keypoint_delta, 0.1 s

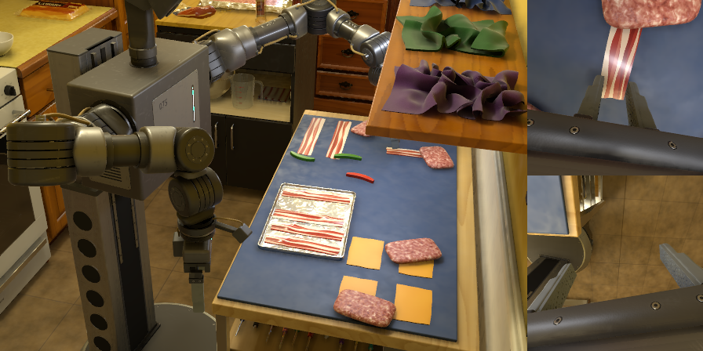R -111 804 948, 0 100 0, 3 0 -100, 110. L 397 874 1679, 24 97 -6, -23 -1 -97, 30. Base. Camera 916, 1 51 86, 100 -1 0

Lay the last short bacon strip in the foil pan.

R500500500 L501517500499501499499501499 B500500500
